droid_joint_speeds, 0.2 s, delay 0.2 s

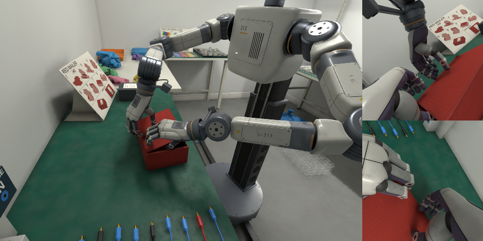R joints 71 14 -82 78 59 -79 52, 581 5 100, -34 -6 -94, 92 19 -34, 42, tips 15 18 124, 21 73 125, 4 77 125, -13 77 122, -27 79 110. L joints 48 51 -72 104 46 -17 23, 566 96 99, 27 -38 -88, -67 58 -46, 45, tips 17 -16 125, 21 -76 126, 4 -77 125, -13 -77 122, -27 -79 109. Torso joints 730. Base. Camera 773 556 496, -45 -73 -52, -87 49 6

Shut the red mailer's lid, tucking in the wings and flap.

[0.00, 0.00, 0.00, 0.00, 0.00, 0.00, 0.00, 0.52, 0.000, 0.000, 0.000, 0.001, 0.008, -0.002, 0.000, 0.000, 0.000, 0.000, 0.000, 0.000, 0.000, 0.000, 0.000, 0.03, 0.12, -0.03, 0.09, 0.08, 0.03, -0.03, 0.53, -0.005, -0.006, 0.000, 0.000, 0.000, 0.000, 0.000, 0.000, 0.000, 0.000, 0.000, 0.000, 0.000, 0.000, 0.000, 0.000, 0.000, 0.000, 0.00]
